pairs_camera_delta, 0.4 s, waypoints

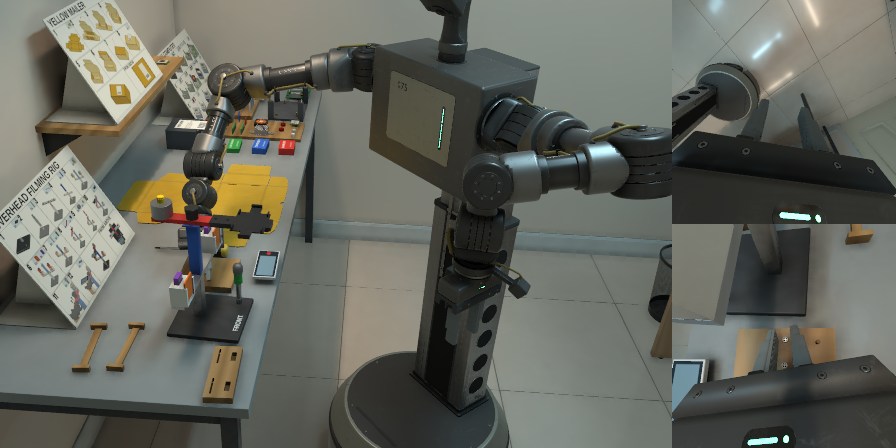R -332 131 1679, 7 98 -20, -99 4 -14, 18. L 220 186 1179, -4 86 50, -79 29 -55, 42. Base. Camera 1002, 4 -86 -50

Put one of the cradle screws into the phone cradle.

R: position x=+0 y=+0 z=+0 grip=-18 | L: position x=+0 y=+0 z=+0 rotation rx=+0.1 ry=+0.2 rz=+0.3 | base forward=-1 left=+0 turn_left=+0.0
